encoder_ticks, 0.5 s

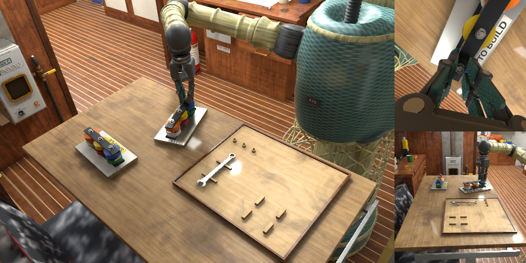R joints 112 67 87 125 -73 -99 -161, 561 -295 946, 0 0 -100, 65 -76 0, 18. Torso joints 455. Camera 1128 587 1653, -43 -63 -64, -78 62 -9
3320,2807,3042,3474,1219,918,221,18,455

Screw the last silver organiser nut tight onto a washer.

3351,2806,3006,3474,1226,932,745,0,455
